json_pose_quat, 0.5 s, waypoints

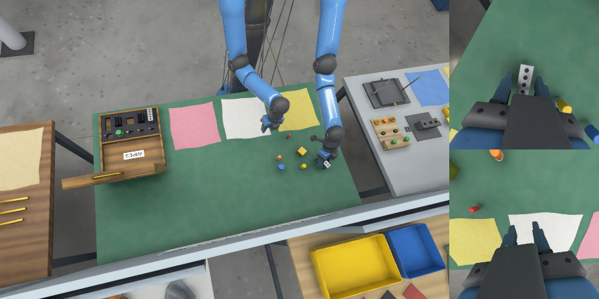R 500 -61 112, 0 0 -100, 13 -99 0, 35. L 704 211 44, 31 14 -94, 43 -90 0, 48. Base. Camera 933 -443 1166, -32 13 -94, 19 98 7
{"right": {"position": [0.500, -0.061, 0.112], "rotation": [0.000, 0.998, 0.067, 0.001], "gripper": 0.035}, "left": {"position": [0.704, 0.211, 0.044], "rotation": [0.036, -0.961, -0.215, -0.169], "gripper": 0.048}, "base": [0.000, 0.000, 0.000]}

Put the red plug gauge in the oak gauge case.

{"left": {"position": [0.705, 0.211, 0.039], "rotation": [0.035, -0.961, -0.216, -0.170]}}
